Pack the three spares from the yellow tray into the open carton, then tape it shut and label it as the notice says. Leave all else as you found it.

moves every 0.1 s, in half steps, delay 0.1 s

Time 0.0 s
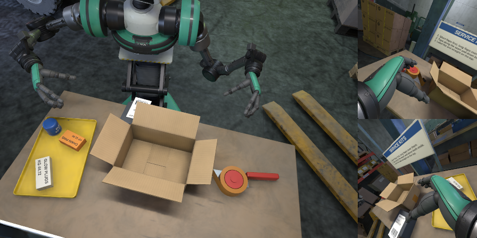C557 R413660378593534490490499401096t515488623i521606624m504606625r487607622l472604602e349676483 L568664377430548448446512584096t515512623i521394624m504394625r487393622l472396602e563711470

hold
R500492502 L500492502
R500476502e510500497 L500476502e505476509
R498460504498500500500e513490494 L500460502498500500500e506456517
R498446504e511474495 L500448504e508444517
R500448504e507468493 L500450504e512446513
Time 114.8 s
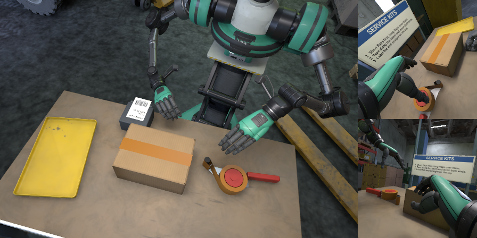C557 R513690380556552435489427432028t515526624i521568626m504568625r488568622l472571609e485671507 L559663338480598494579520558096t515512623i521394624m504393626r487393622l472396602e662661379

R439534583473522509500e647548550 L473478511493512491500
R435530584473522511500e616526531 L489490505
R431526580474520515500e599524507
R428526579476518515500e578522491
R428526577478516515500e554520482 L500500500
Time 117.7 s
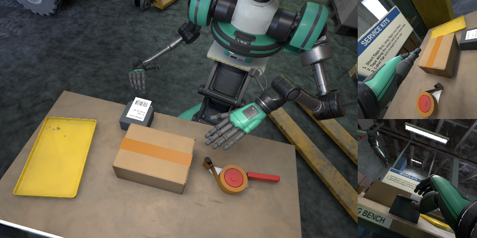C557 R475702420518523404493403475028t515525624i521568626m504568625r488568622l472571609e528687515 L555659339485598491584518551029t561399575i526362603m504348603r483359602l461378587e654658374

R503502488 Ll500499499
R505504471500500502500
R504504461 Lt499500500
R501502460
R502500462
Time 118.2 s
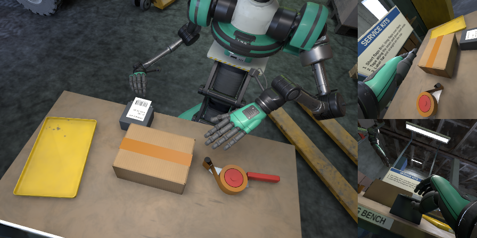C557 R476703415518523404494403475028t515525624i521568626m504568625r488568622l472571609e528689512 L555659339485598491584518551028t556396574i526360601m504347602r483355598l460377585e654658374

R500500464e488506483
R500500466e486506485
R498500468t500501500i500498500r500499500l500499500
R500498478t500502500r500497500l500496500
R499494490t501512497i500493498m500497499r500494500l500493500
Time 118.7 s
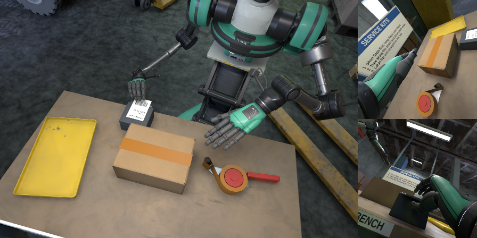C557 R476703405518524404494403475027t515526624i521567626m504568625r488568622l472571609e525691507 L555659339485598491584518551028t556396574i526359601m504347602r483355598l460377585e654658374

R500492498t500502500i500496500m500497500r500497500l500497500
R500492502t500502500i500497500m500496500r500497500l501497500
Rt500499502m500497501r500498500
Rt500499500m500501500l500498500
Rt501514496i500491498m500497499r500495500l500495500
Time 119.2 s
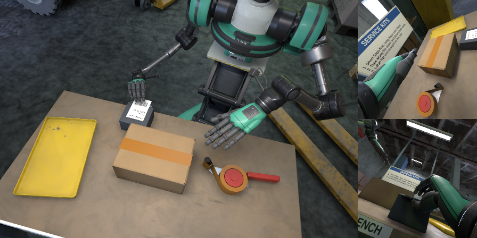C557 R476702403518524404494403475017t515531624i521562625m504564625r488563622l473565609e525691506 L555659339485598491584518551028t556396574i526359601m504347602r483355598l460377585e654658374

Rt500503500i500497500m500496500r500497500l500497500
Rt500501501i500497501r500495500l500494500
Rt499498502i500499501m500496501r500495500l500494500
Rt500502501i500496500m500495500r500495500l500494500
Rt500504500i500494500m500495500r500494500l500495500
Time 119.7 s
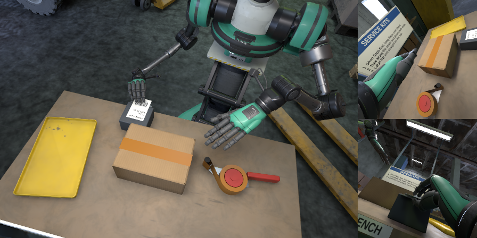C557 R476702404518524404494403475008t515535624i521557626m504560625r488556622l472558609e525691506 L555659339485598491584518551028t556396574i526359601m504347602r483355598l460377585e654658374

Rt500505500i500495500m500494500
Rt500505500m500495500
Rt500505499m500498499
Rt502517493i499490496m500497498r500496498l500496500
Rt504530484i498482491m501493495r501494497
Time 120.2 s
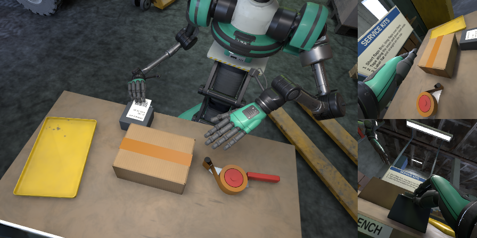C557 R476702404518524404494403475000t515539625i521552626m504553626r487552623l472553609e525691506 L555659339485598491584518551028t556396574i526359601m504347602r483355598l460377585e654658374

Rt505537478i498477488m501490494r501493496
Rm501491495
Rt505535480
hold
Ri498477488l501499499
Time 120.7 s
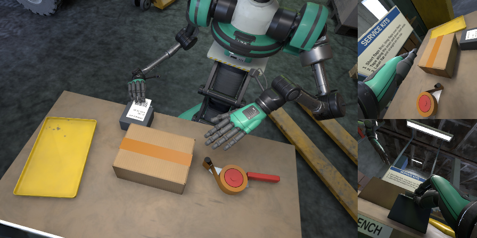C557 R476702403518523404494403475000t515542623i520551625m505552624r487552622l472549610e525691506 L555659339485598491584518551028t556396574i526359600m504347602r483355598l460377585e654658374

hold
R500500500
R500486496
R497470488
R496454480
R496446478t505537479i498480490m500494497r501496499
R496442480e484496502
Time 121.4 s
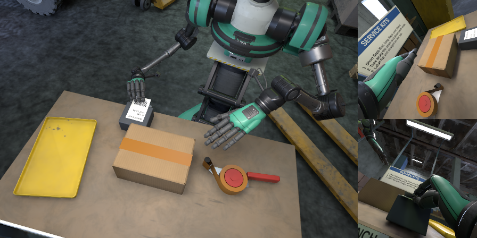C557 R475697401518524405493404474000t515540624i521549625m505551624r487549621l472548609e524691506 L554659339485598491584518551028t556396574i526359600m504347602r483355598l460377585e654658374

R496438484e482496504
R496454484i498478488m500492496r500498499e486496504
R496454484e486496502
R497436488e483492510
R499414494e480488516
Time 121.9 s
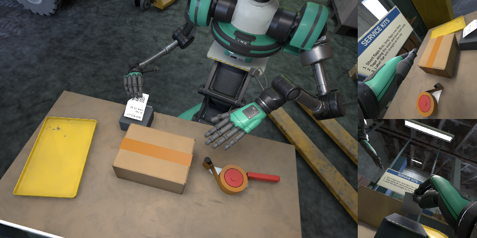C557 R474683396518524404494403475000t515542623i521551625m505553625r488545619l472548609e520690507 L555659339485598491584518551028t556396574i526359600m504347602r483355598l460377585e654658374

R507404487e473488513
R515406470e464490502
R523438441498500500500e463500478 L493508493500504500500i500501500
R532474414498500502500 L484520480502512502500
R537498399498500502500 L470536467504520502500
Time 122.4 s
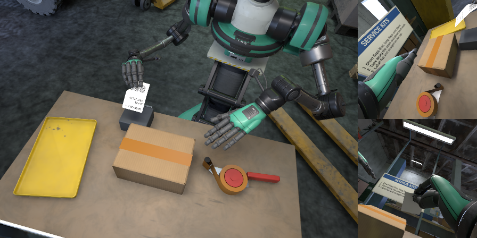C557 R477661388518524405494403475000t515542623i522551625m505553625r488545619l472548609e512687507 L554660339485598491585518550028t556396574i526360601m504347602r483355598l460377585e654658374

R538508395498500502500 L461548458504528502500i501495494
R540510395 L455558455504532504500
R541508397e493510418 L453564457504532504500
R539508399500500502500e497506418 L454564465502530504500
R537510401t506534480m500490495e504504413 L459562474501528506500
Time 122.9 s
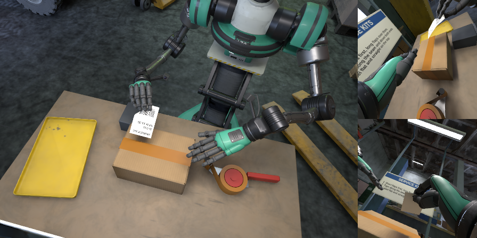C557 R488662361518523404495403476000t515542623i522551625m505553625r488545619l472548609e508692487 L544673329482598500595517528028t556396574i527360601m504347602r483355598l460377585e643660373

R535508416498498502500e510502424 L470552483501524506500i500497496
R527506435 L479540488501518506500
R516504462 L487522495498510504500
R507502487 L496506500498504502500
R502500500 L500498502
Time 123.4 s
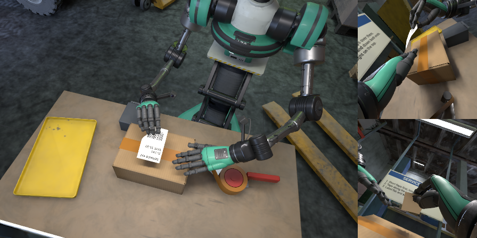C557 R496664341519522404497403477000t515542623i522551625m504553625r488545619l472548609e510692469 L536686324479598505597520509028t556396574i526360601m504347602r483355598l460377585e633662373

hold
L500500500
hold
hold
R500498500
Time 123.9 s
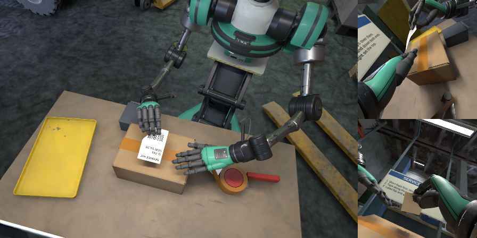C557 R496664341519522404497403477000t515542623i522551625m504553625r488545619l472548609e511692469 L536686324479598505597521508028t556396574i526360601m504347602r483355598l460377585e633662373

hold
R498498502
hold
hold
R502516504497504494500
R503532508496506486500
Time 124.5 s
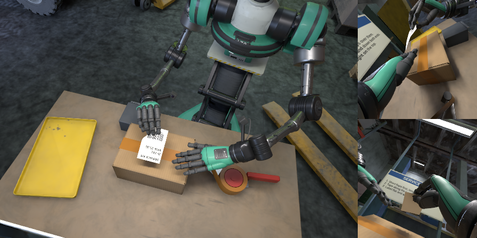C557 R496664341519522404497403477000t515542623i522551625m504553625r488545619l472548609e510692469 L536686324479598505597521508028t556396574i526359601m504347602r483355598l460377585e633662373

R505546511496506482500
R507548511494506483500
R505548507497506488500t507534480i497477488
R502540504499502494500
R500530502507500495500e495502511
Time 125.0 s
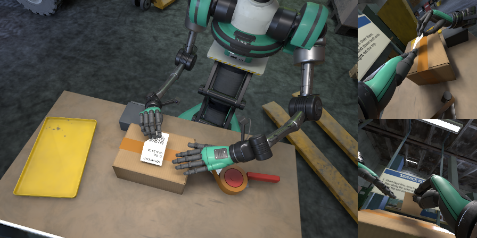C557 R497675343516516403483403481000t515542623i521551625m504553625r488545619l472548609e525695469 L536686324479598505597521508028t556396574i526359601m504347602r483355598l460377585e633662373

R500526502517500494500 L496502500
R498526500525500493500 L474510501502504500500
R498516502527500493500 L452512505500506502500
R500506502524500495500 L433516510500508502500
R500506502516500496500 L429524510500510502500
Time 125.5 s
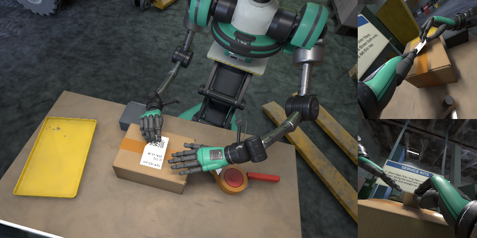C557 R497682344517531406478409466000t515542623i521551626m504553625r488545619l472548609e518695475 L531687325478597506597521506028t556396574i526359601m504347602r483355598l460377585e628661373

R500502502508500497500 L446534506500510502500
L470540501498506502500
L488540501
Rt505526487i498482491m501493496 L496538502500502502500
Rt502509497i499494498m500497499 L500524502
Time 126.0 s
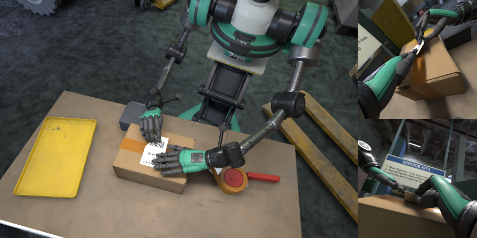C557 R497683344518538409476412459000t515543623i521551626m504553625r488545619l472548609e512693478 L519697326478597508597522499028t556396574i526359601m504347602r483355598l460377585e616660375

Rt500499500i500501500m500501500r500501500l500501500
Rt500499500i500501500m500501500r500502500l500502500 Li501498496m501501501
Rt500499500i500502500m500502500r500503500l500503500 Li501497496m501501501
Rt500498500i500502500m500503500r500503500l500503500 Lm501501500
Rt500494500i500507500m500506500r499508501l500507500 Li501497495m500501500r500501501
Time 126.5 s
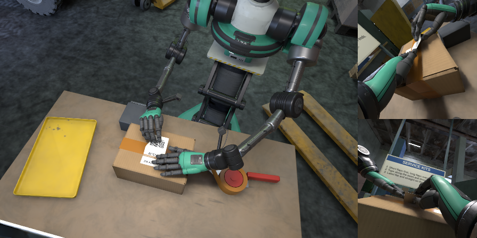C557 R497683344518537409477412459000t515540624i521553626m504555625r488547619l472550609e512693478 L519699326477597508597524499029t556396574i527358599m504346601r483355597l460377585e615661376

Rt500486500i500514500m500511500r500513501l499514500 L500500500500500498500i500498495
Rt501485500i500511500r500512501 Li500498495m500501501r499501500
Rt501486500r500511501l500509501 Li500499498
Rt502491500r500507501l501506501 Li500500501
Rl501504500 Li500501503m500502502r500501501
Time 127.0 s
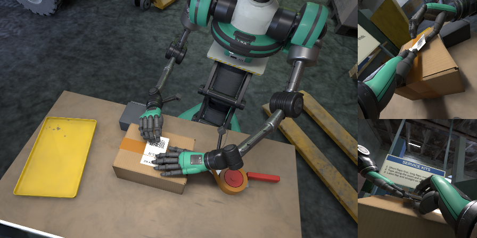C557 R497683344518537409476412459027t514524624i521566626m504566625r488562621l472565609e512693478 L519700326477597508597523498030t556396574i527356595m505346600r482355597l460377585e615660376

Rt502498500 L502500502i500501502
Rt503499501 L506500517500502500500m499502502
L512500533500504498500m499502503r500501502
Rt503500501 L517500540500504498500
R502500500t503501500 L516500538500504500500r500501501
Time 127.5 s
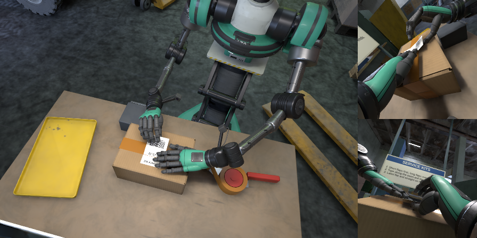C557 R497683344518538409477412459029t514523624i521566626m504566625r488566621l473569609e511693478 L520699329477597508597523497030t556396574i527356597m504347601r482355597l460377585e618663376

L509500525m501501502
Rt503502500
L500502502502502498500
Rt503502501 Lm502502502
hold
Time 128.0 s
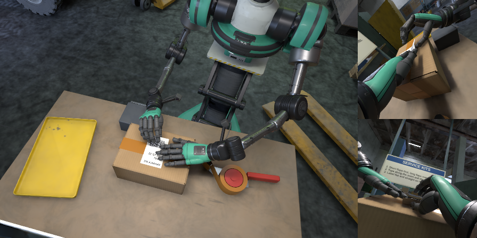C557 R497683344518538409477412459027t515524624i521566626m504566625r488566621l473569609e512693478 L522700335477597508597523496030t556396574i527356597m504346601r482356597l460377585e622666378

Rt499503500 L500500502r501501501
hold
Lr501501502
R504498514 Lr500500501
R507496529t499499500i500502500m500501501r500502500l500501500
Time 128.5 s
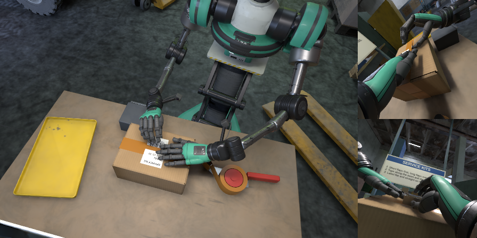C557 R497683344518537409477412459024t516527625i521566626m504566625r488566621l473569609e512693478 L522699335477597509597523495030t556396574i526356597m505346602r483355597l460377585e622666378

R506494540t499493500i500507500m500507501r500507500l500507500 Lm500502502
R503490542t499488500i500512500m500512500r500512500l500511500
R485480542t500484500i500516500m500516500r500514501l500516500
R461468543t500483500i500517500m500517500r500516501l501514500
R441458547t500482500i500517500m500517500r500518500l500513498e443468547 L498502516500498500500
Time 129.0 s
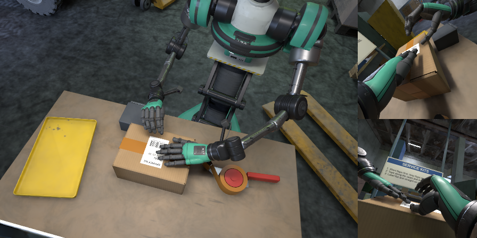C557 R497680354518538409476412459048t515516625i521578626m504578626r488578622l472581609e511692488 L522699335477597509597523495030t556396574i527356597m505347602r482355598l460377585e622666378

R433450552t500482499i500517499m500517499r500517499l500511496e437462549 L498504536500496504500r500501500
R432446554t500483498i500513499m500517499r500515499l500512494 L500504550501496506500
R434450554r500509500 L502502554500496504500m500501502
R444456543i500506499r500506500l499509496 L513478545500494502500
R459468531r500504500l499506497 L529448529500490498500r500499500
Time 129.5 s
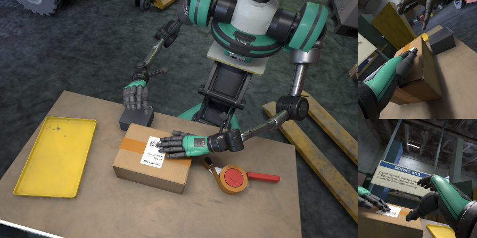C557 R479668368518538409476412459096t515489623i521603625m504605625r488603622l473598605e496683501 L521700344473596508596527498030t556396574i527356597m505347602r482356597l460377585e628672381

R476482517r500502500 L553432510500488496500m500500499
L574432498502488496500m500499498e567480486
L589444486502488496500
R502500500 L598456475500488498500
L600466473502488498500
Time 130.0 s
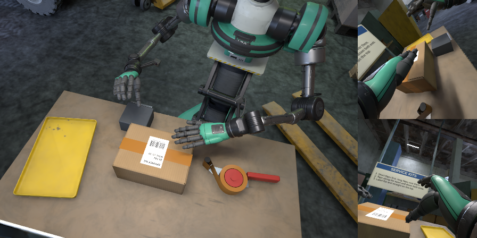C557 R473663372518537409476412459096t515487623i521606624m504607625r488607622l472604602e494680503 L537685346475597505596525509030t556396574i527356597m505347602r482355597l460377585e645669380

L598468473502490500500
L582474477500492500500
L560480481500494498500
L535488488502496498500
hold
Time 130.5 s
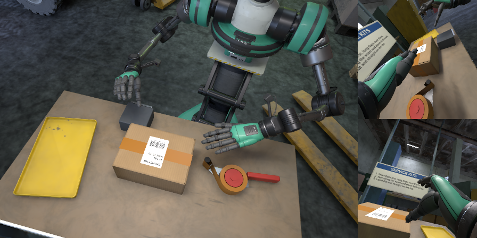C557 R473663372518537409476412459096t515487623i521606624m504607625r488607622l472604602e494680503 L560677340474597502595525518030t556396574i527356597m505347602r482355597l460377585e663665383

L502498498500500500500
hold
L500500500
hold
hold
R500502500
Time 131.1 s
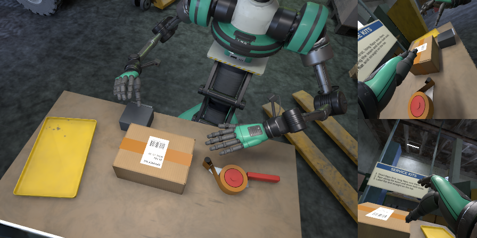C557 R473663372518537409476412459096t515487623i521606624m504607625r488607622l472604602e494680503 L562677340475597503595524519030t556396574i527356597m505347602r482355597l460377585e664665383

L500500500
hold
hold
hold
hold
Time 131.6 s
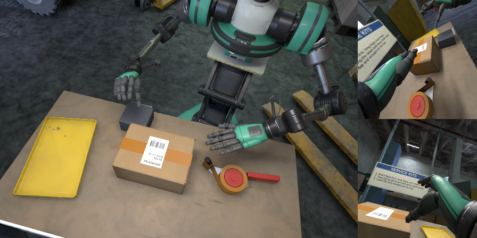C557 R473664372518537409476412459096t515487623i521606624m504607625r488607622l472604602e494680503 L562677340475597503595524519030t556396574i527356597m505347602r482355597l460377585e664665383

hold
hold
hold
hold
hold
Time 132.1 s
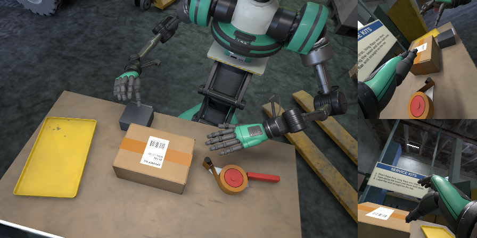C557 R473664372518537409476412459096t515487623i521606624m504607625r488607622l472604602e494680503 L562677340475597503595524519030t556396574i527356597m505347602r482355597l460377585e664665383

done
